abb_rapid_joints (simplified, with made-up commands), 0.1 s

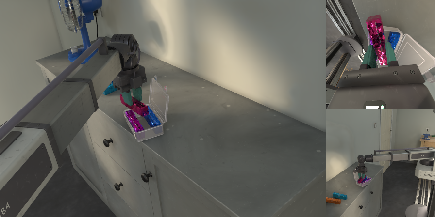R joints -37 163 163 0 -90 -54, 629 440 95, 0 0 -100, 100 2 0, 27. Torso joints 608. Base. Camera 170 -412 644, 47 70 -53, 79 -61 -10
MoveAbsJ [-37.2,163.4,163.4,0.2,-89.8,-54.0], v10, fine, tool0;
g_MoveTo 26.8;
Set_torso [607.8];
Set_base [0.0,0.0,0.0];

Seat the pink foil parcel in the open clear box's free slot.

MoveAbsJ [-35.8,156.5,156.5,0.2,-89.8,-46.5], v300, fine, tool0;
g_MoveTo 25.8;
Set_base [0.0,-0.3,0.0];
